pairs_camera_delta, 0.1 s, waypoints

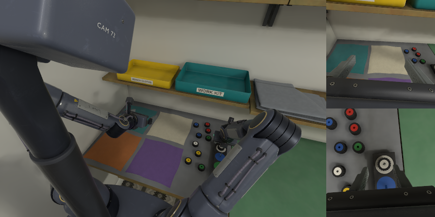R 326 192 944, 14 42 90, 95 21 -24, 54. L -92 28 827, 34 -17 92, 92 24 -30, 110. Base. Camera 819, 1 -78 -62

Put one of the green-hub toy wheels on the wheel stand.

R: position x=-70 y=+43 z=-55 rotation rx=-0.1 ry=+0.6 rz=+0.0 | L: position x=+0 y=+1 z=+0 | base forward=+1 left=+0 turn_left=+0.0
